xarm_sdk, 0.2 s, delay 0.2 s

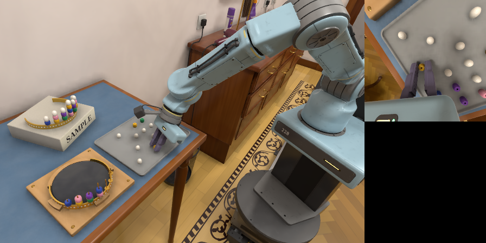R 653 -185 803, 47 2 -88, 4 -100 0, 14. Camera 905 257 1289, -49 -62 -61, -83 55 10
arm.set_servo_cartesian([653.4, -185.4, 802.9, -180.0, -27.8, 2.1])
arm.set_gripper_position(169)

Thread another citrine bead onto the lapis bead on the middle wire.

arm.set_servo_cartesian([653.4, -185.5, 803.0, -180.0, -27.8, 2.1])
arm.set_gripper_position(102)
